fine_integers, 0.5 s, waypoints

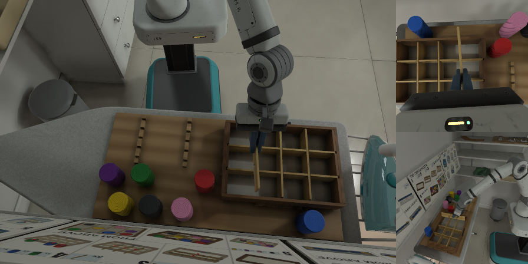R 662 243 1002, 43 -3 -90, -6 -100 0, 4. Base. Camera 892 113 1649, -39 -2 -92, 3 100 -3
66172,24342,100211,30477,-873,6917,431,0,0,0

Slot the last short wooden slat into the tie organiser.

66443,25136,98591,30332,-1664,6881,32,-29,0,0
